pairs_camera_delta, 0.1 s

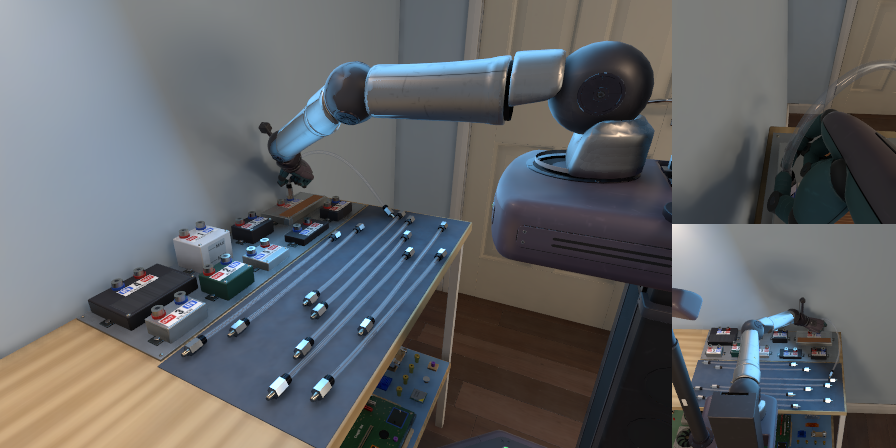R -145 -118 1216, -41 58 70, 68 -31 66, 0, tips 19 36 104, 19 56 106, 7 45 63, -10 41 57, -22 42 51. Base. Camera 451, -3 -91 -40

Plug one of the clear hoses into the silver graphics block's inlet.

position x=+2 y=+14 z=+7 rotation rx=-0.3 ry=+0.2 rz=+0.0 thumb thumb_x=+2 thumb_y=+24 thumb_z=-15 index index_x=+5 index_y=-24 index_z=-16 middle middle_x=+0 middle_y=+0 middle_z=+0 ring ring_x=+0 ring_y=+1 ring_z=-1 little little_x=+0 little_y=+0 little_z=+0
